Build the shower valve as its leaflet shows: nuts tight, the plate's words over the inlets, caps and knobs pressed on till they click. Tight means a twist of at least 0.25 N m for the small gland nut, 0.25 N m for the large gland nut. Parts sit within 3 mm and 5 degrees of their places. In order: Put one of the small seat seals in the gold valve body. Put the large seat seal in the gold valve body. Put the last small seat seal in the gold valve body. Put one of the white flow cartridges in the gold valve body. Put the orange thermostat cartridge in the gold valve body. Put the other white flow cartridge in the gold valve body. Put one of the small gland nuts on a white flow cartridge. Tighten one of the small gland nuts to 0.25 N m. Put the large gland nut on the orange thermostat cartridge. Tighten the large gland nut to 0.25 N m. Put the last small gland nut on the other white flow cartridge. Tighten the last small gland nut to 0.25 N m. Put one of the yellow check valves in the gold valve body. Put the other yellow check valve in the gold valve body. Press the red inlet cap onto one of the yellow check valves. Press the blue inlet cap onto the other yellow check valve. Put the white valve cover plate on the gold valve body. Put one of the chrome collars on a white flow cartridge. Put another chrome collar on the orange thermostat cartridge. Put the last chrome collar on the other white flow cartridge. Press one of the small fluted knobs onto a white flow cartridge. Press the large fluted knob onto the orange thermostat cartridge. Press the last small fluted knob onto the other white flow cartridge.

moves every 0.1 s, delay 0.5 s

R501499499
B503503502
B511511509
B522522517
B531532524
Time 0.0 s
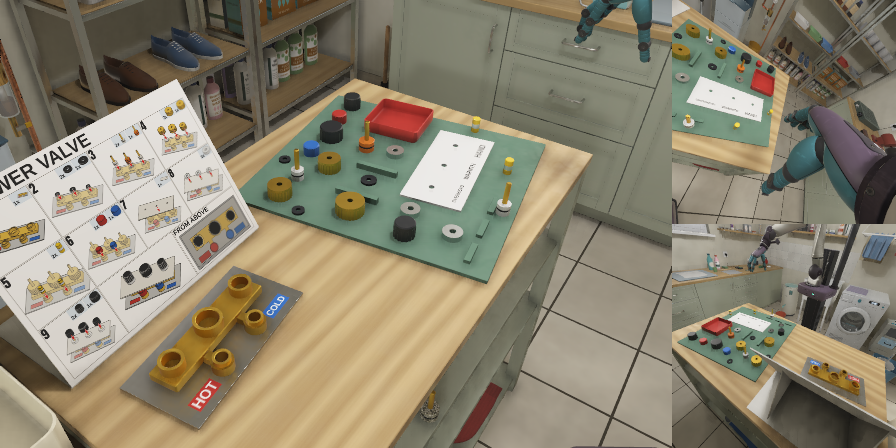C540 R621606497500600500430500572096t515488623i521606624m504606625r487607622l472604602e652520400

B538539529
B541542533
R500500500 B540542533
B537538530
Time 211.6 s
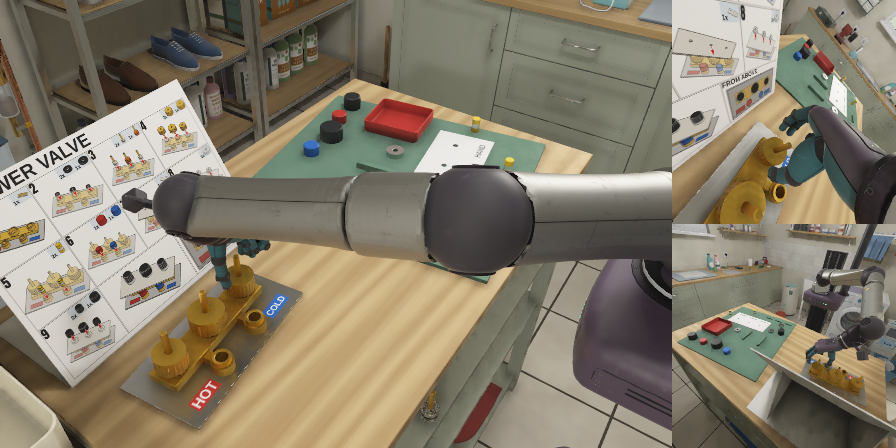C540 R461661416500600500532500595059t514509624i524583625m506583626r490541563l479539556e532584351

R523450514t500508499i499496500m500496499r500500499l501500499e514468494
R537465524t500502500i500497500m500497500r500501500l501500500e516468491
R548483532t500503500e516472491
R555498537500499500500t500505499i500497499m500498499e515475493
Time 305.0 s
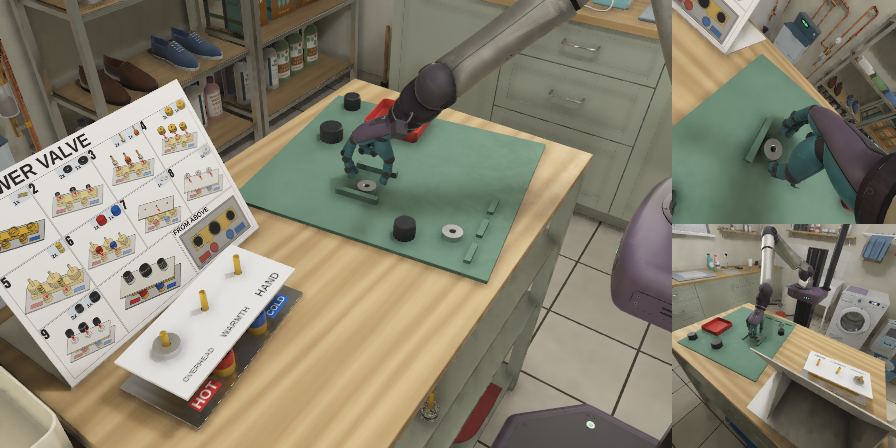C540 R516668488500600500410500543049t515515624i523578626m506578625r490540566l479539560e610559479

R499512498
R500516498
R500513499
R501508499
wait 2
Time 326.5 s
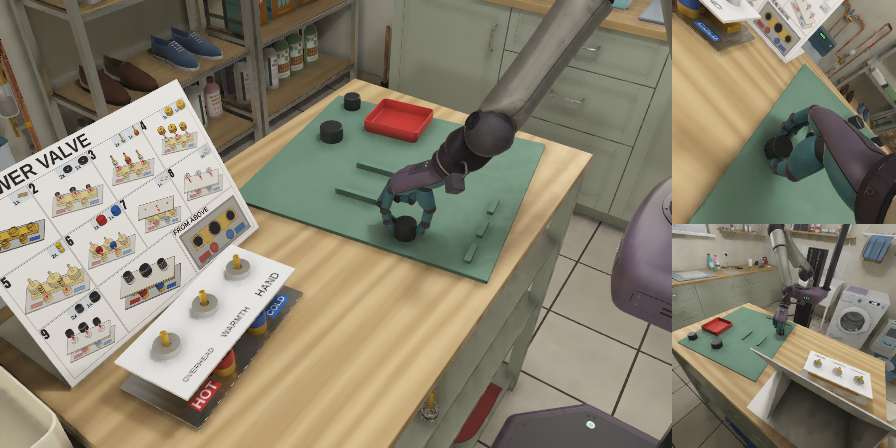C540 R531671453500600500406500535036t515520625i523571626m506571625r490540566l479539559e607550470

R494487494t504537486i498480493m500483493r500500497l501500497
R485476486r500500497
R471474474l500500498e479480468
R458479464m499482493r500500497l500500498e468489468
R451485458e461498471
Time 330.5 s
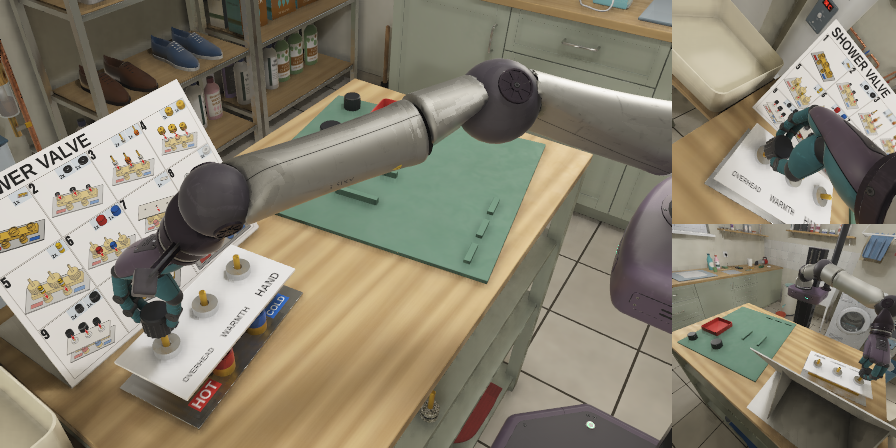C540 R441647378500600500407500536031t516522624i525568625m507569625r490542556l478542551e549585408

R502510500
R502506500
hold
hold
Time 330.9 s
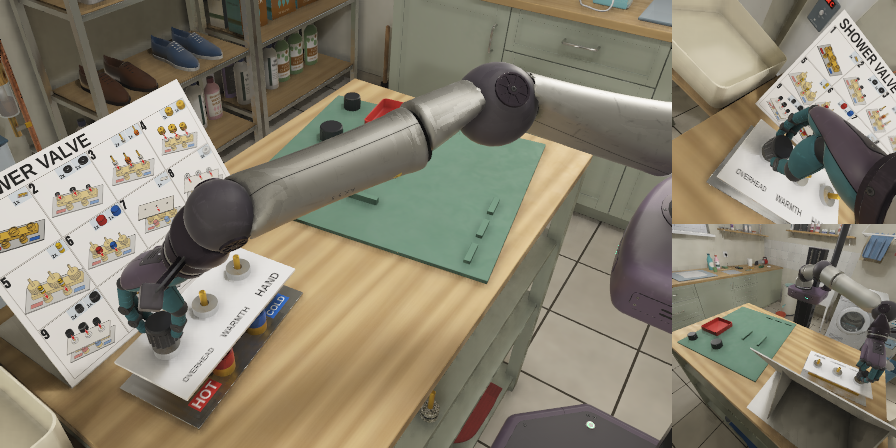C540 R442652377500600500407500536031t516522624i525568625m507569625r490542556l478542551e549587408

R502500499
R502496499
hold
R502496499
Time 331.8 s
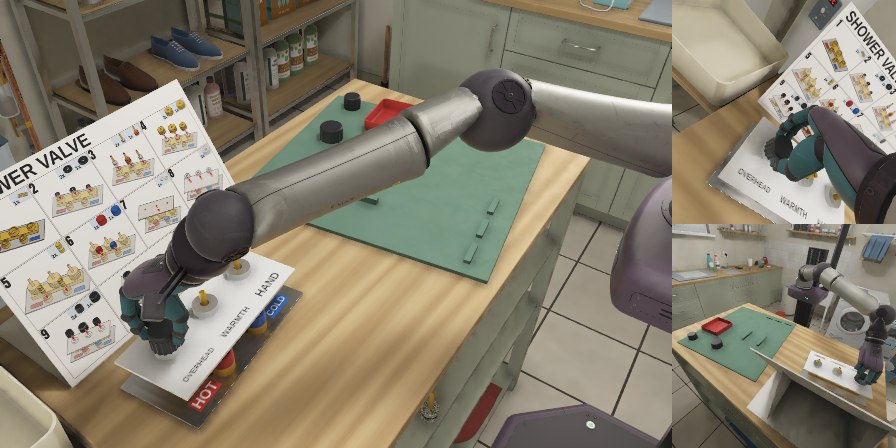C540 R442655378500600500407500536031t516522624i525568625m507569625r490542556l478542551e548588408

R503497501t500496500i500504500m500504500
R506487506t500492500i500510500m500510500r500499502l500499501
R509477515t500485499i500519499m500519499r500497503l501497503
R517479532500501500500t500489500i499514500m500513500r500498506l500499504
R524490547500502500500t500494500i499507500m500506500r500499504l500499503
R530500557500502500500i499500500r500500503l500501504
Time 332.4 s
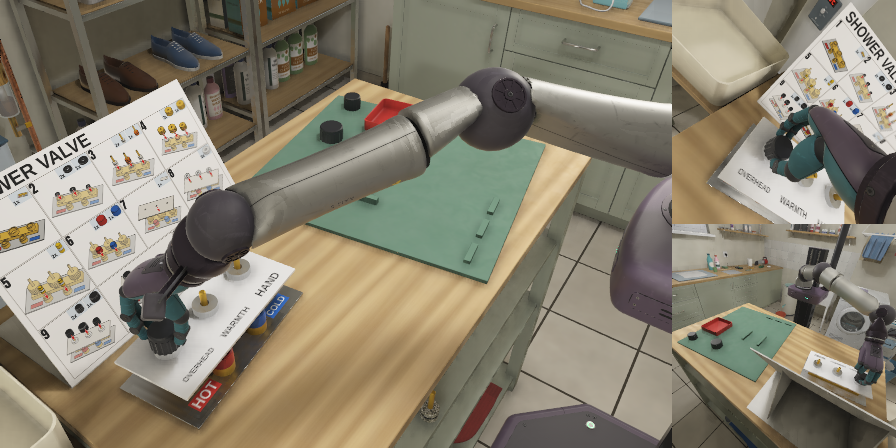C540 R442655377500600500407500536036t515520624i525570626m507571625r490542556l478542551e548588408

R531503559500502500500t500501500r500500502l501499504
R532504559500502500500r500500502l501499504e523473545
R531505559r500500502e524476540
R531505560500502499500r500500502
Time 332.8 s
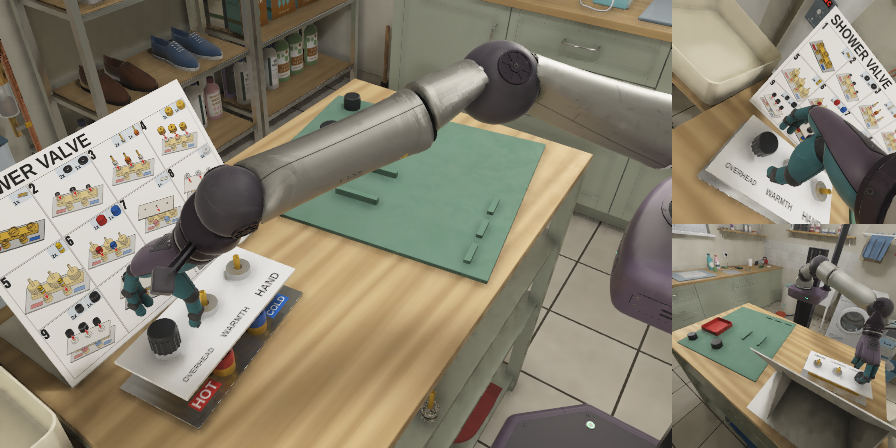C540 R445649384500600500407500536065t515507624i524587625m507587625r490540561l478540554e550582414

R531504560500502499500r500500502
R531504560
R530504560500502500500
R529504560500502500500
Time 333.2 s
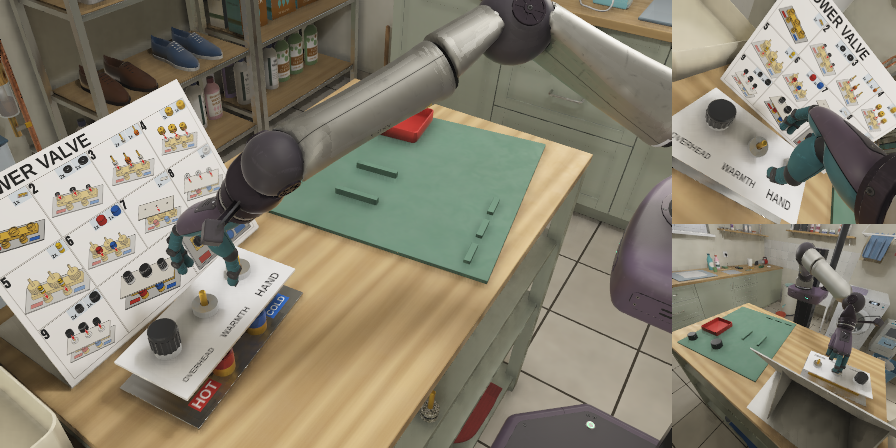C540 R456651407499600500408499539064t515507624i524586625m507586625r490540564l479539559e559569435

R527504561500502500500
R526504561500502500500
R526504562500502500500
R525504562500502500500
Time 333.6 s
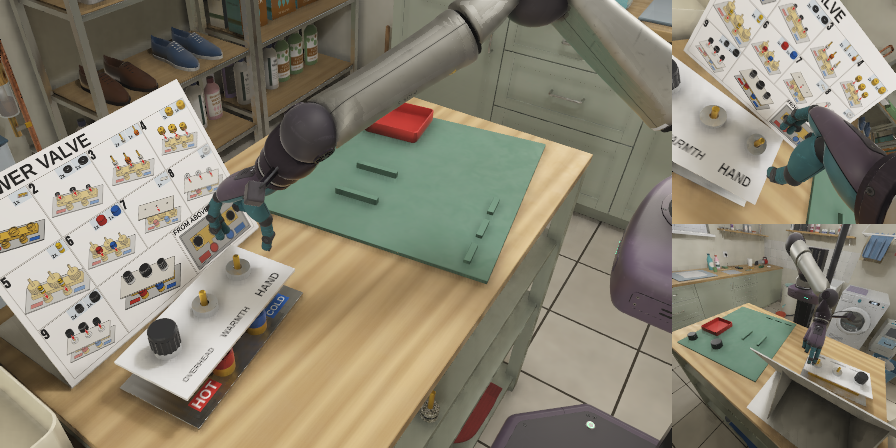C540 R467653428500600500409500541064t515507624i524586625m507586625r490540566l479539559e569563448

R524505562500502500500
R522505563500502500500
R521504563500502500500
R519504564500502500500
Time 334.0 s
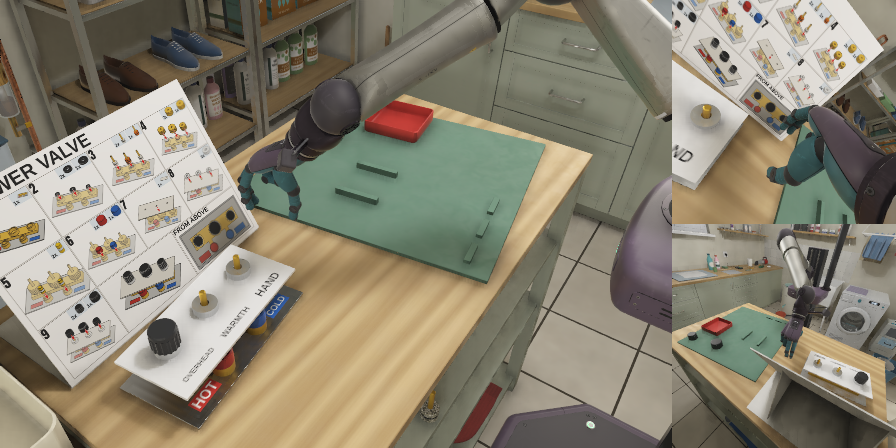C540 R474654447500600500410500543064t515507624i524586625m507586625r490540566l479539559e576561456

R518504564500502500500
R517505564500502500500
R517504564500502500500
R516504564500502500500
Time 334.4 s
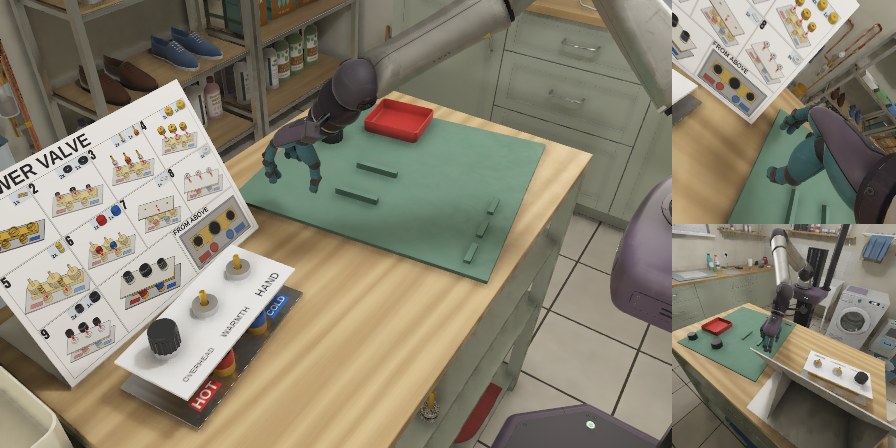C540 R482656468500600500411500545064t515507624i524586625m507586625r490540566l479539559e584561466

R516505565500502500500
R516505565500502501500
R517505564500502501500
R516504563500502500500
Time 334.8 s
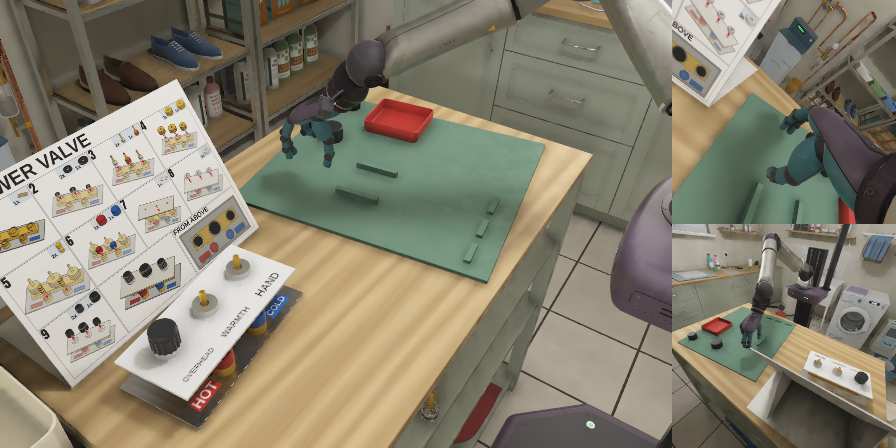C540 R488658494500600500412500547064t515507624i524586625m507586625r490540566l479539559e594568477

R515504560500502500500
R512506550
R510508536
R506506519501501500500
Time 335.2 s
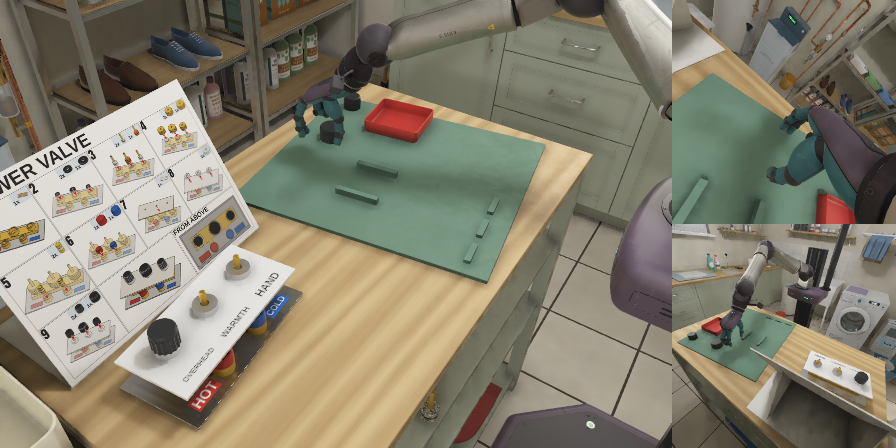C540 R493660514500600500413500549064t515507624i524586625m507586625r490540566l479539559e599576483

R503503508
Re497498498
hold
hold
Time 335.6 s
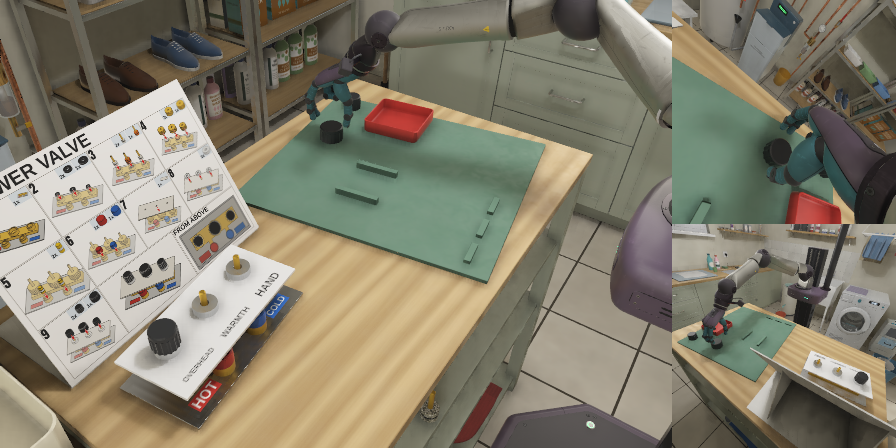C540 R497662533500600499414501550064t515507624i524586625m507586625r490540566l479539559e602587488

hold
hold
hold
R500499499
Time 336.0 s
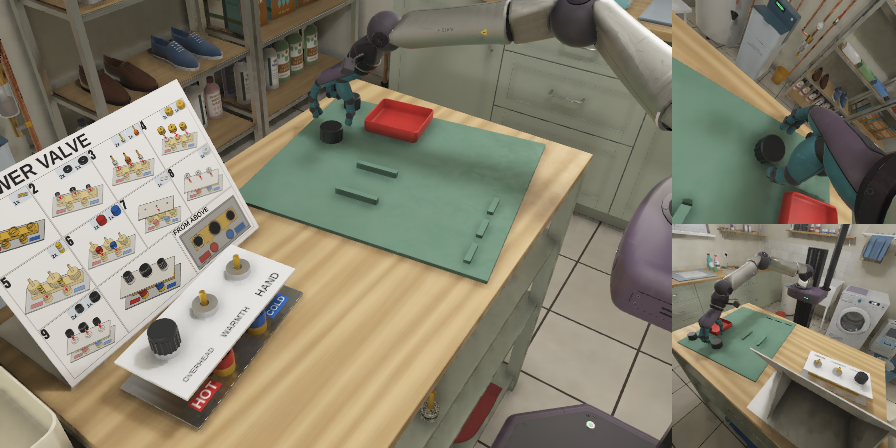C540 R498663537500600500414500551064t515507624i524586625m507586625r490540566l479539559e601590489

R499499498
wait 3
R501508499
R501516500
R501521500
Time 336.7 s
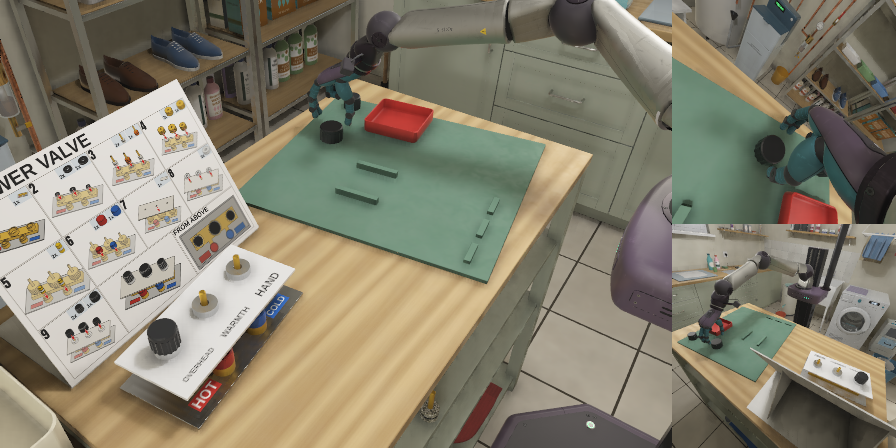C540 R497663537500600500414500551064t515507624i524586625m507586625r490540566l479539559e601590489

R501518500
R501511499
hold
hold
hold
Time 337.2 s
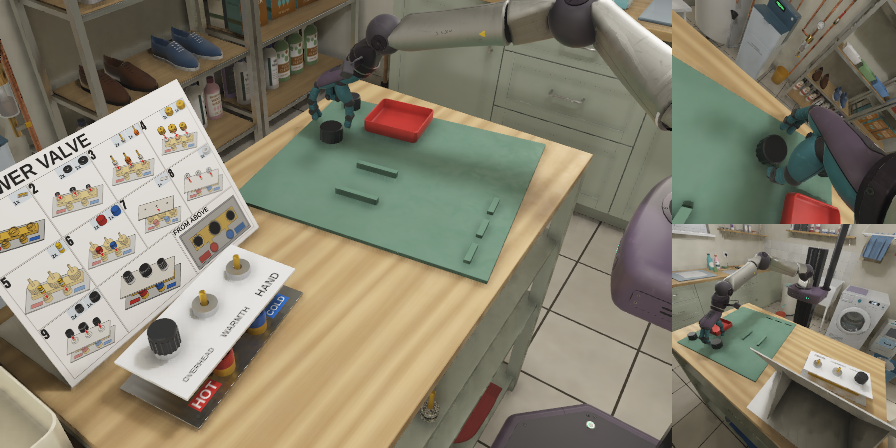C540 R497667537500600500414500551064t515507624i524586625m507586625r490540566l479539559e600592489

R500501499t500505500i500495500m500495500
hold
R501501499t500505500i500495500m500495500
Rt500504500i500495500m500495500
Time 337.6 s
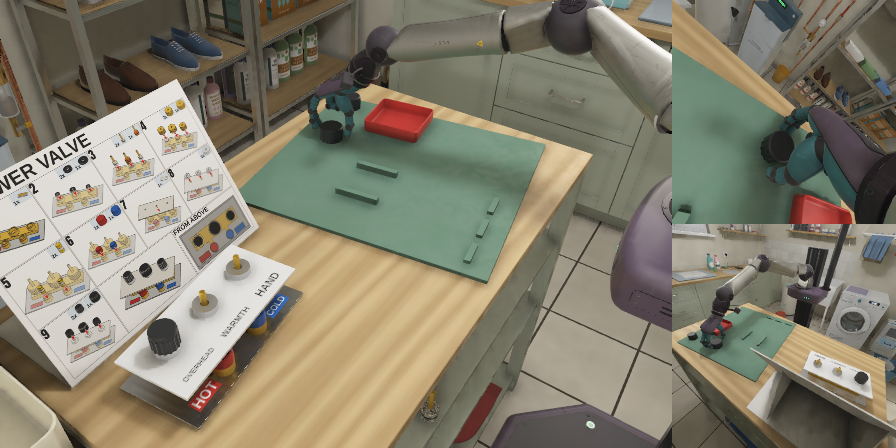C540 R498671537500600500414500551064t515507624i524586625m507586625r490540566l479539559e600594489

Rt500504500i500495500m500495500
Rt500504500i500495500m500495500
Rt500504500i500495500m500495500
Rt499500500i500499500m500499500
Rt501514498i499494499m499494498r500501499l500500499
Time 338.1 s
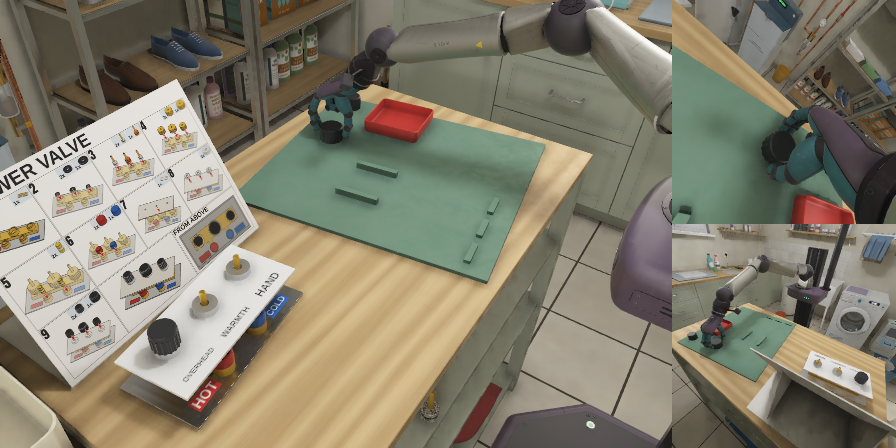C540 R497671537500600500414500551054t515512624i524581625m507581625r490540566l479539559e600594489

R500498497t502528494i499488498m499488496r500500497l500500497
R496491487t504538489i498483496m499483494l501500497
R492483474t503536489i498482496r500500497
R487480458t503537489i498480496m500480494r500500497l501501497
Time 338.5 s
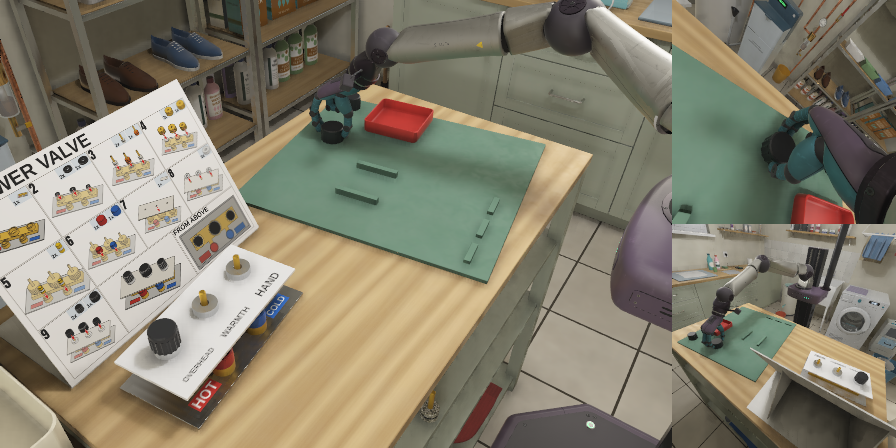C540 R498671537500600500414500551047t515514624i524576626m507576626r490540566l479539559e600594489

R483481446i498480495
R481484439r500500497e485465482
R480485436t503537488m499481494r500501497l500500498e481466479
R479485435e479469477
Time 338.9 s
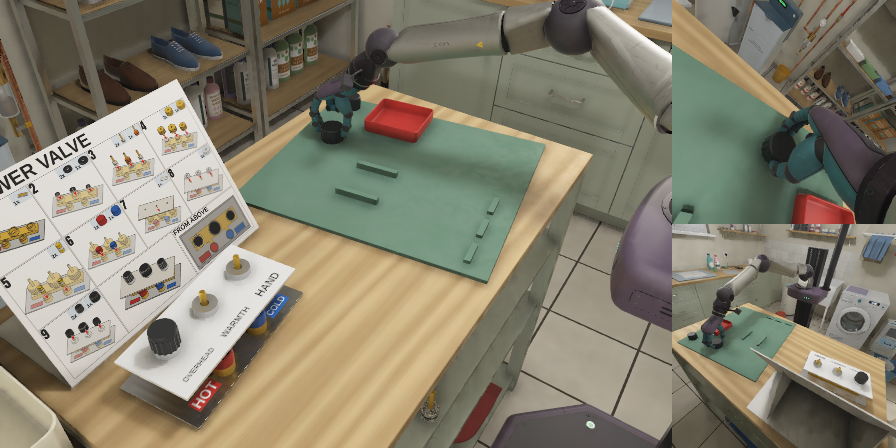C540 R497670535500600500414500551043t515518624i524575625m506576625r490540563l479539557e600591488

R480486436e478473476
R480486436r499501498l500501498e478476475
R480486436e478479474
R480485436e477481473
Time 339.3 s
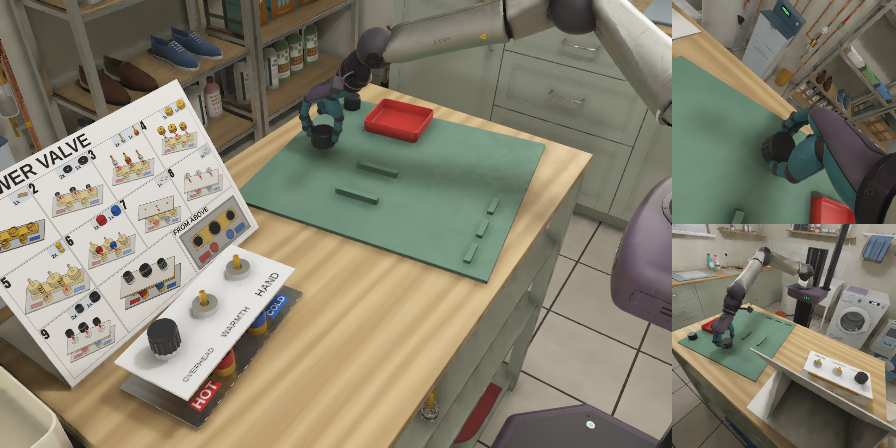C540 R491664517500600500414500551043t515517624i524574625m506575625r490540560l479540554e596579483

R480486436r500501499l500501499e477484472
R480485437e477487472
R480486436e477490471
R480485437
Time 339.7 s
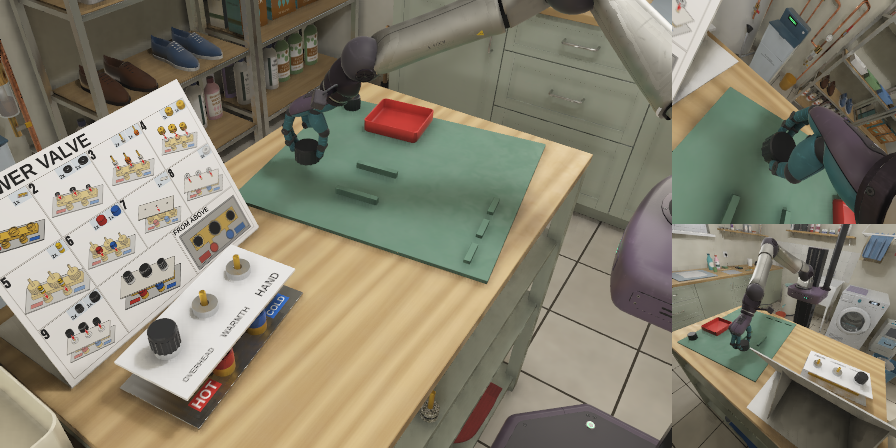C540 R484660497500600500414500551043t515517624i523575625m505575625r490541558l479540552e590571477

R480485437
R480485437
R480486436
R480486436
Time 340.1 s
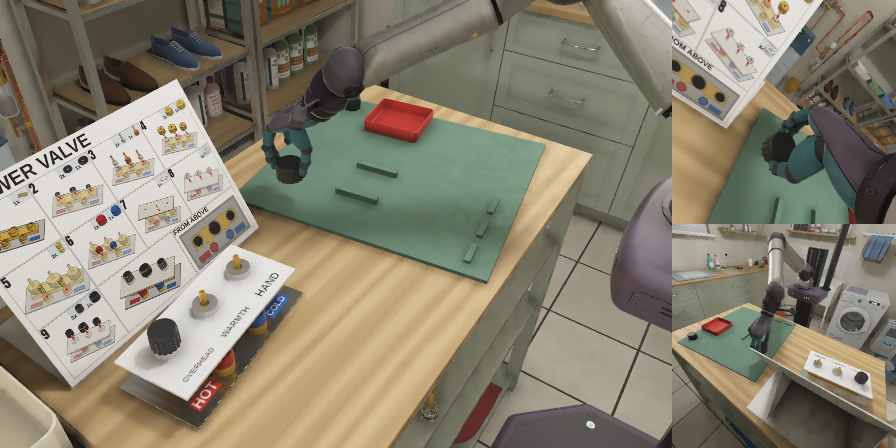C540 R476655472500600500414500551043t515517624i523575625m505575625r490542556l478541551e581564464

R481485437
R481485437
R481485437t502537488r500501500
R480486437
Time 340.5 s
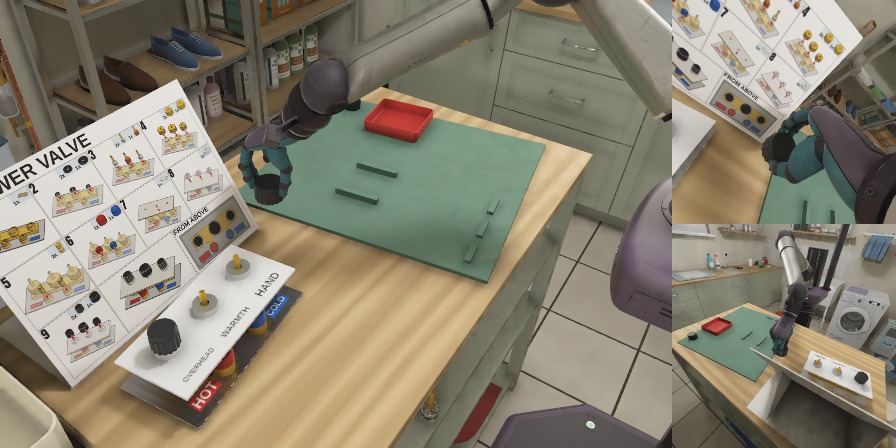C540 R470650453500600500414500551043t515517624i523575625m505575625r490542556l478541551e575562457

R480486437
R480488437
R482494441
R487505456500500501500
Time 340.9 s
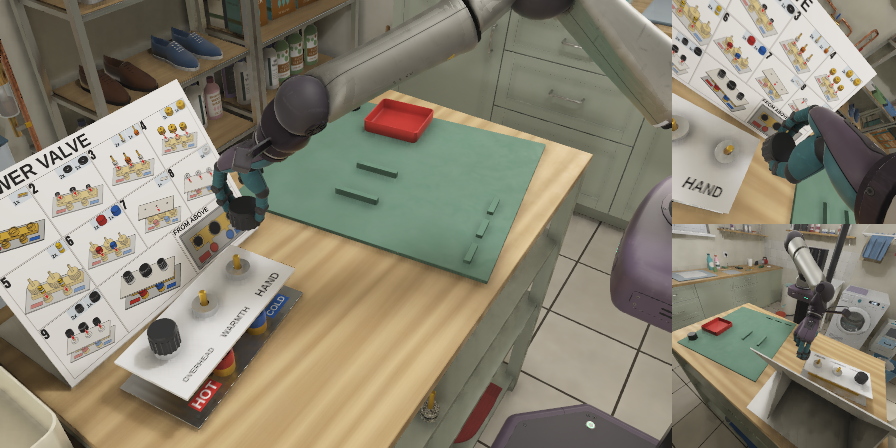C540 R463646431500600500414500551043t515517624i523575625m505575625r490542556l478541551e567563445

R493515473
R498515489
hold
hold
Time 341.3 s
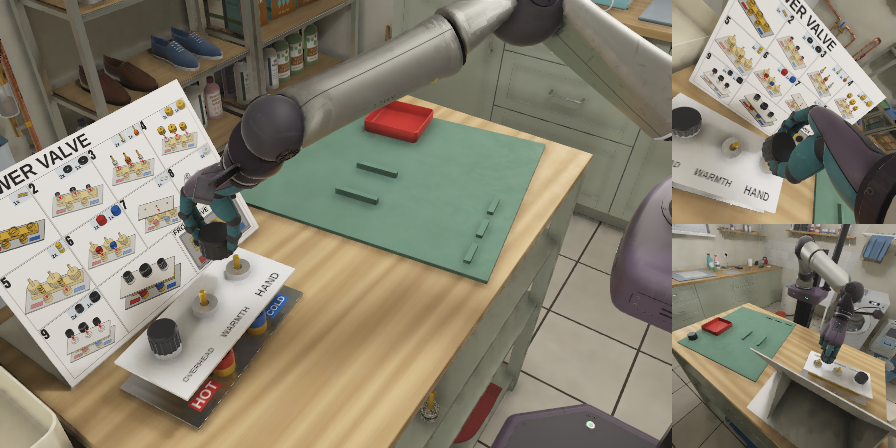C540 R454641406501600500414500551043t515517624i523575625m505575625r490543556l478541551e557568428

hold
hold
hold
hold
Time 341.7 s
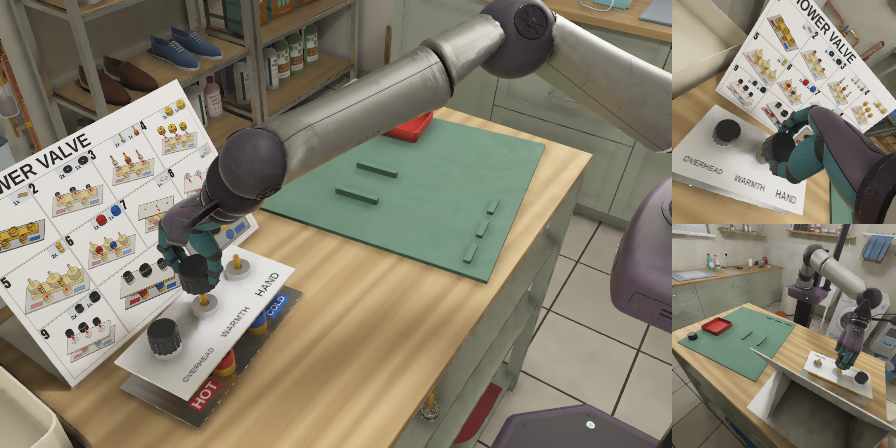C540 R451645396500600500414500551043t515517624i523575625m505575625r490543556l478541551e555572423

R502499501
R503499502
hold
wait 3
R501503499
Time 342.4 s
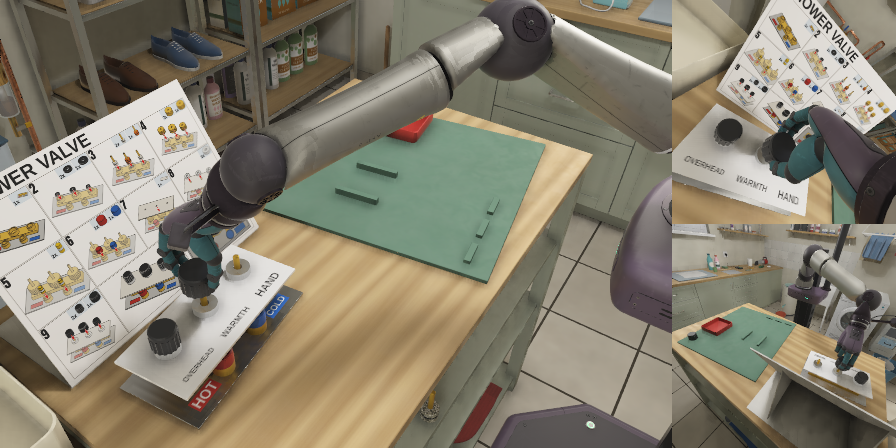C540 R451646396500600500414500551043t515517624i523575625m505575625r490543556l478541551e554572423

R501509498
R501514498
R501515499
R501515500
R501516500
R502515500
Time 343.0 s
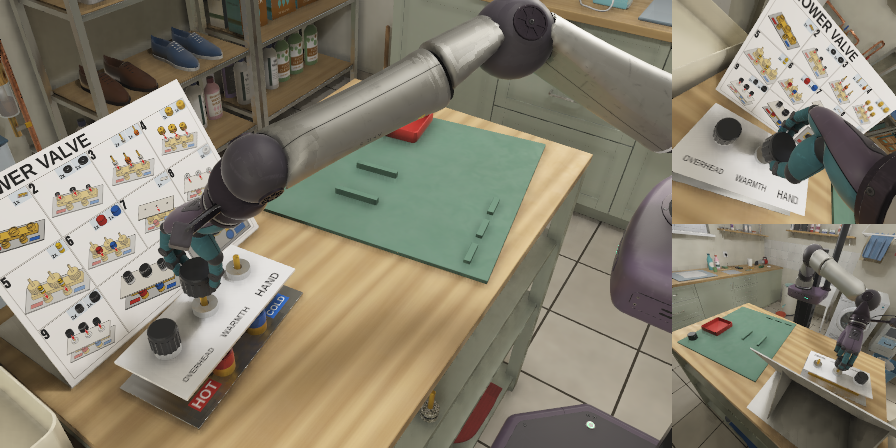C540 R452646396500600500414500551043t514517624i523575625m505575625r490543556l478541551e555572423

R502512500
R502506500
hold
hold
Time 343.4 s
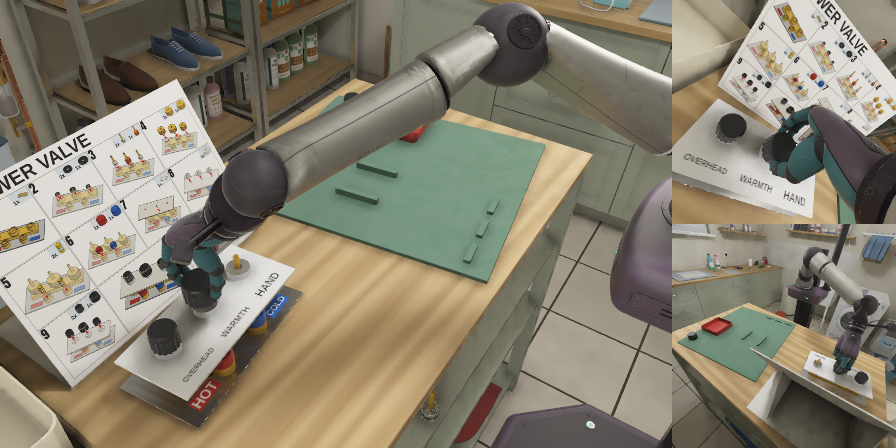C540 R451652396500600500414500551043t514517624i523574625m505575625r490543556l478541551e553575423

R501499499
R501496499
R502495499
hold
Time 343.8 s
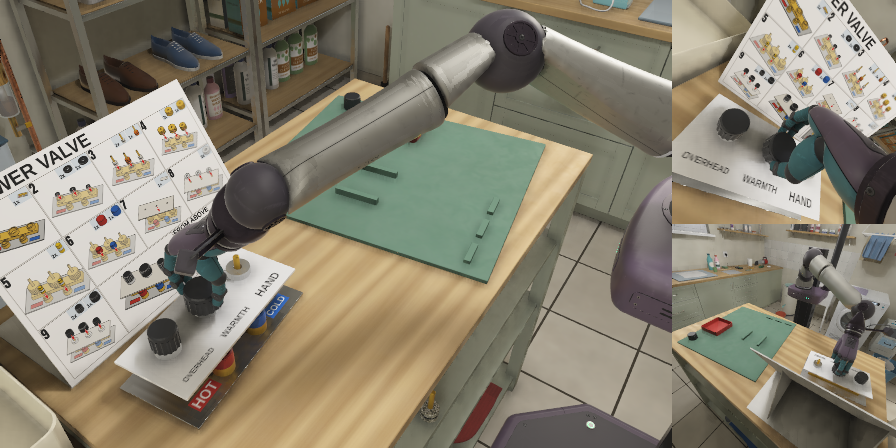C540 R451655396499600500414499551043t514517624i523574625m505575625r490543556l478541551e553576423

hold
R501497500t502529493i499486497m501486496
R501498500t501510499i500495499m500495499
Rt500499500i500501500m500501500
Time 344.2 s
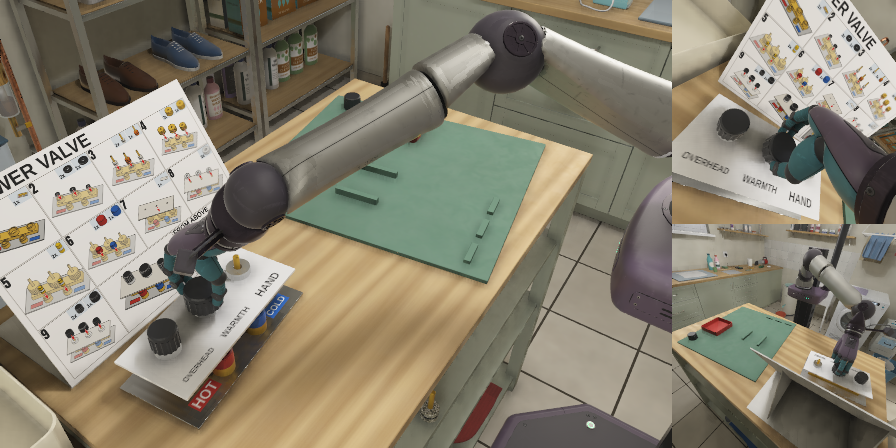C540 R451655396500600500414500551043t514517624i523574625m505575625r490543556l478541551e553576423

R501497499t500497500i500503500m499503500
R502489499t500496500i500505500m500505500
R502480500t501490499i500512500m500511499r500498503l500499503
R502473501t501492500i500508500m501509500r500498506
R502474502t501496500m501504500r500499505l501498506
R501481501m501499500r500500503l500499503
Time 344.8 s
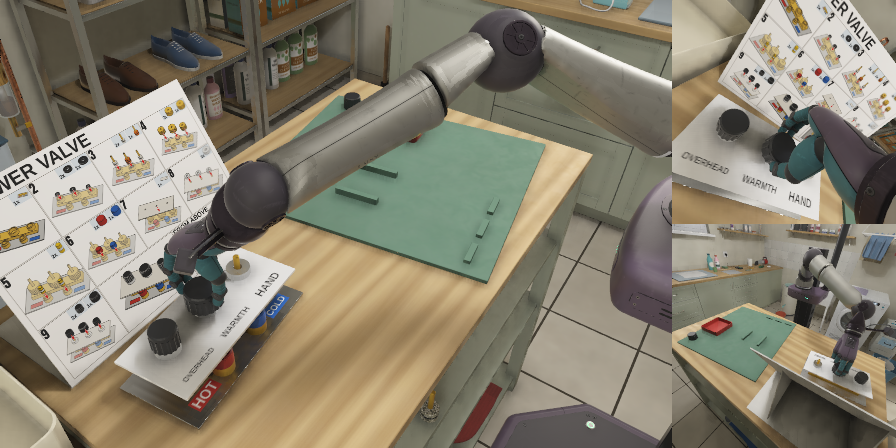C540 R451655396500600500414500551046t514516625i523575625m505576626r490543556l478541551e553576423

Rt500502500r500500502
Rr500500502l500500502
Rr500500502
Rr500500502
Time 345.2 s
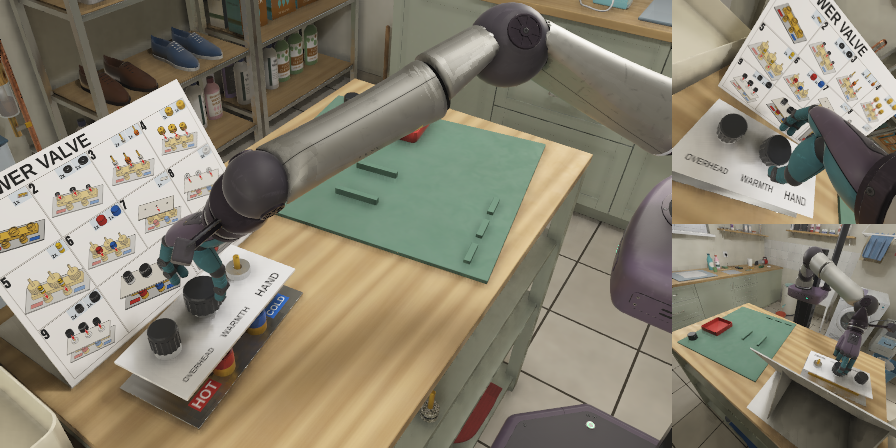C540 R451650396500600500414500551064t514507624i523585625m505586625r490541559l478541553e554574423

Rr500500502l501500502 B500499500
B500491500
Rr500499501 B500476500
Rr500499501 B499460500
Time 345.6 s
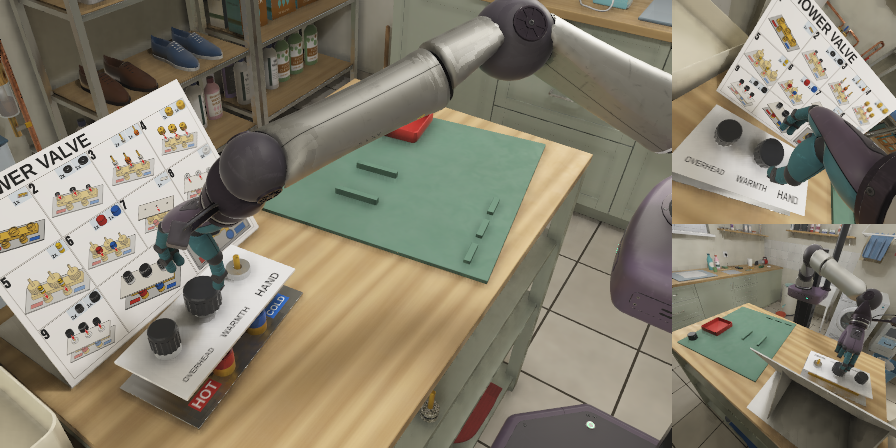C540 R451645396500600500414500551063t515508624i523586625m506585625r490541563l478539557e554572423

B499450500
B499449501
B499456501
B499470500
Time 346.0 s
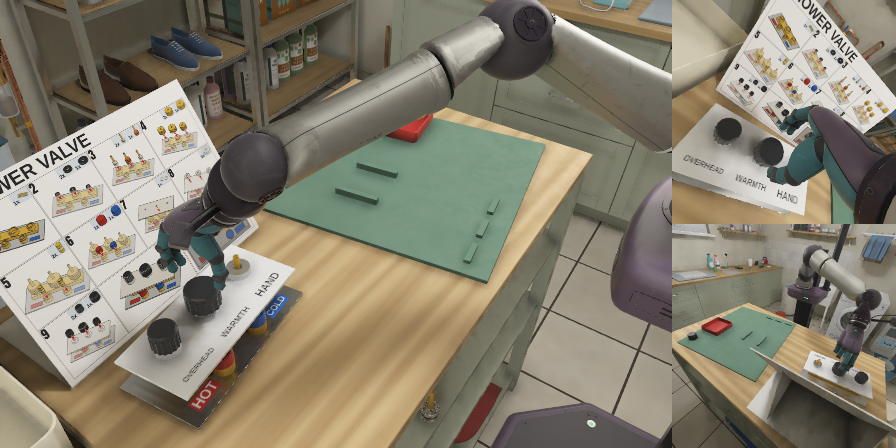C540 R453646398500600501414500551063t515508624i523586625m506585625r490541565l479539559e557572426

B500487500
hold
hold
hold
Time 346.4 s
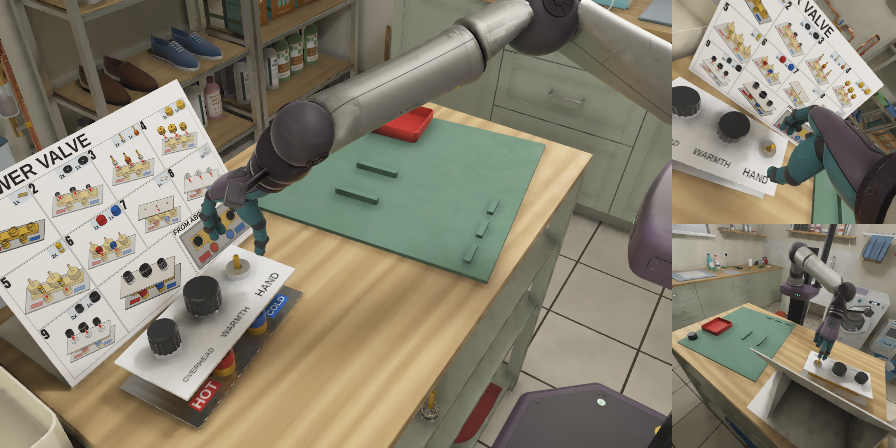C540 R467645416500600500414500551063t515508624i523586625m506585625r490540566l479539559e569572443

hold
hold
hold
hold
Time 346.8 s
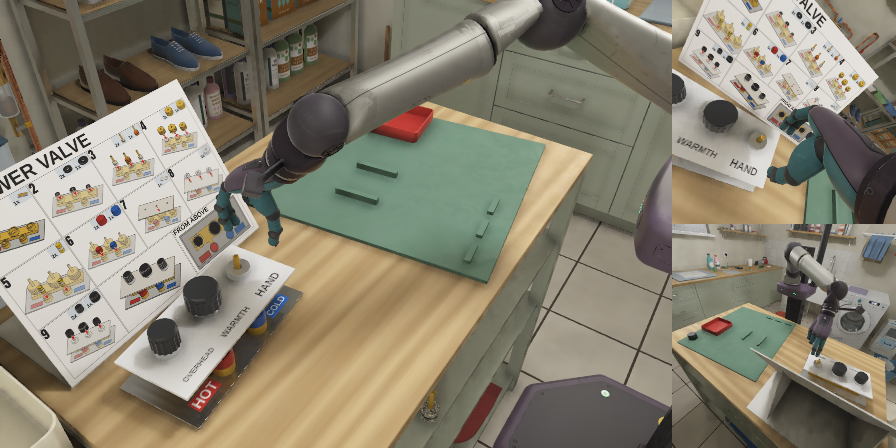C540 R468645417500600500414500551063t515508624i523586625m506585625r490540566l479539559e571573445

R505497513500501500500t500505500i500495500m500495500
R510495528
R514496547500502500500t500505500i500495500m500495500
R517500556500503500500t501508500i500497500m500497500r500500499
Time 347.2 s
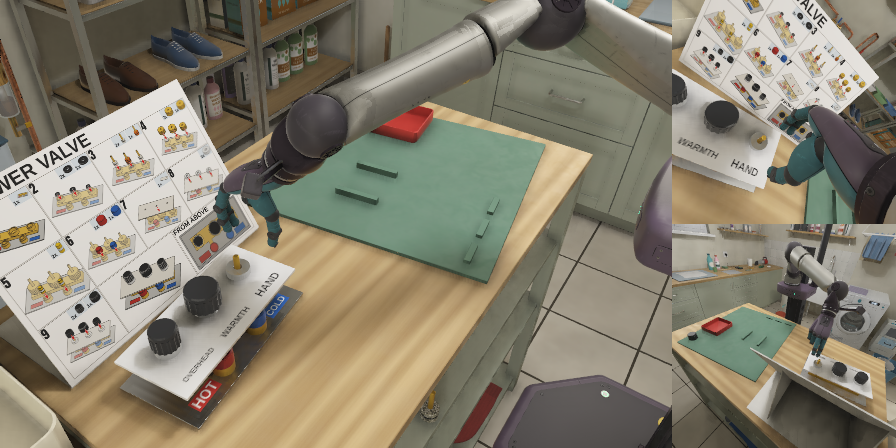C540 R468645418500600500414500551063t515508624i523586625m506585625r490540566l479539559e571572445

R518505562500503500500t501500500i500499500m500499500r499500500
R519506563500503500500t500499500r499500500
R519507563500503500500t500498500r500500501
R519506563500503500500
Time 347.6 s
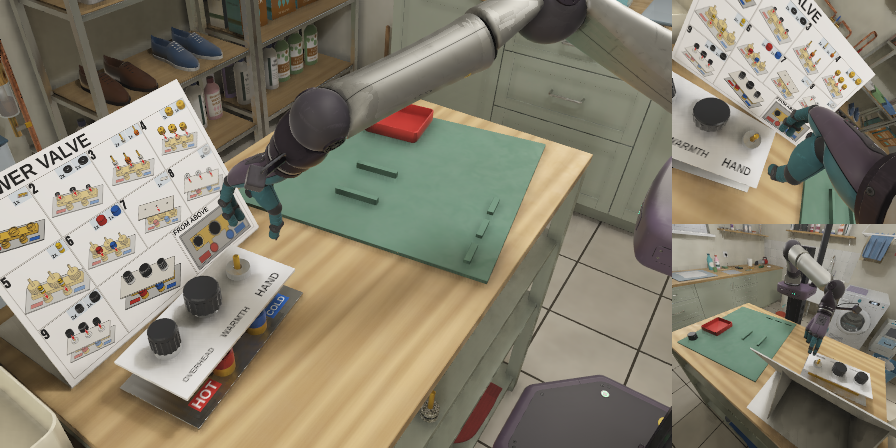C540 R470644426500600500415500552054t515512624i523581625m506581625r490540566l479539559e574569451

R519506563500503500500
R519506563500503500500
R519506563500503500500
R519507563500503500500
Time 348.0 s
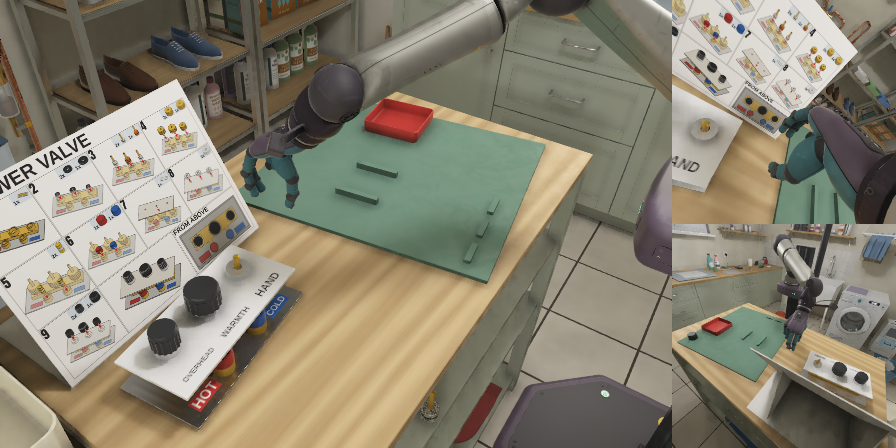C540 R475646445500600500416500555051t515514624i523580625m506580625r490540566l479539559e578566461

R519506564500503500500
R519507564500503500500
R519506563500503500500
R519507563500503500500
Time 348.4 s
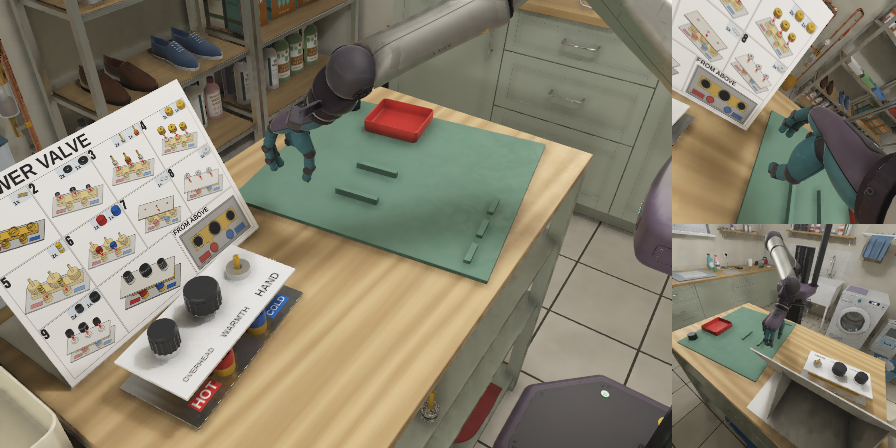C540 R481649467500600500418500558051t515514624i523580625m506580625r490540566l479539559e585564472

R519506563500504500500
R519506564
R519507563500503501500
R519506564500503501500
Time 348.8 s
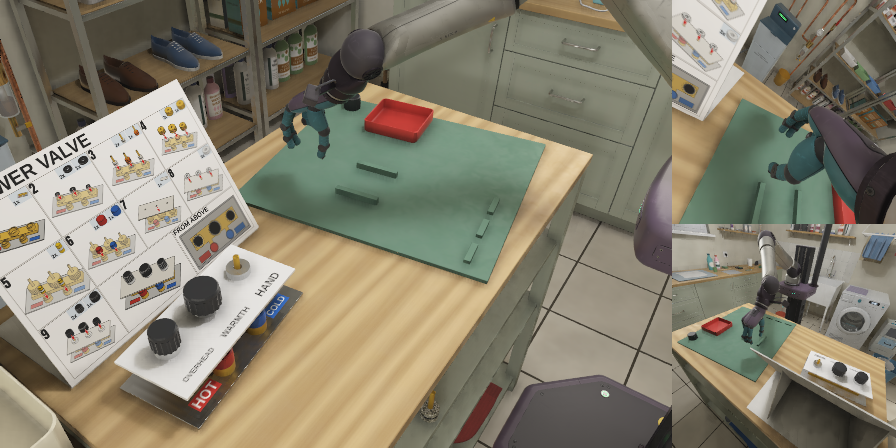C540 R488652492500600500421500561051t515514624i523580625m506580625r490540566l479539559e594566484

R519507563500504500500
R519506563500504500500e512520518
R519507562500503500500e510521516
R518506563500503500500
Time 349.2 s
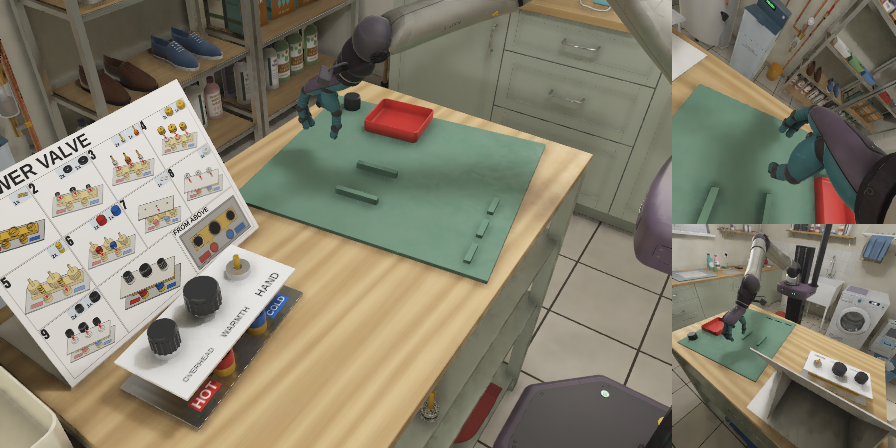C540 R493654511500600500423500563051t515514624i523580625m506580625r490540566l479539559e598569491

R518506563500503500500
R518507563500503500500
R519507562501503501500
R518507559501503501500
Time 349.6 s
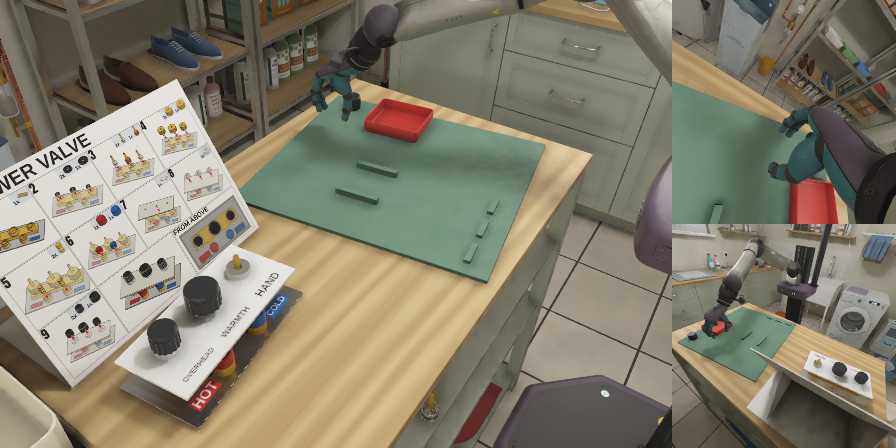C540 R500657536500600500426500567051t515514624i523580625m506580625r490540566l479539559e604576500

R515508548
R511509535500502500500
R506506518
R503502507
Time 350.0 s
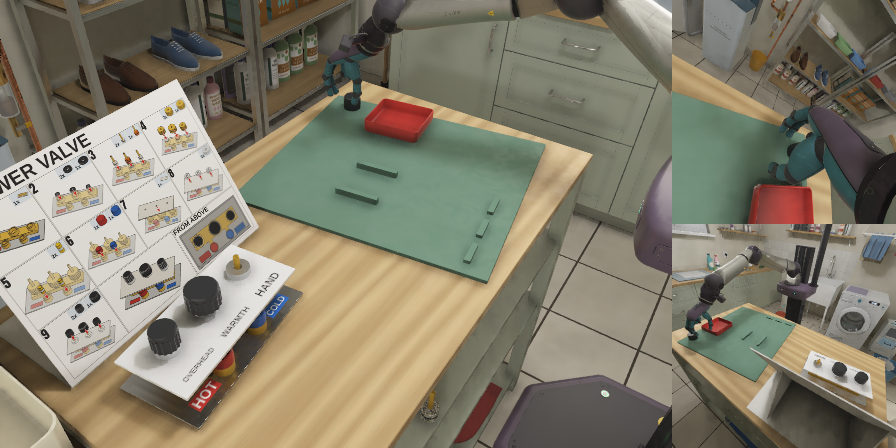C540 R505659558500600499428501569051t515514624i523580625m506580625r490540566l479539559e606587505

hold
hold
hold
R501499499
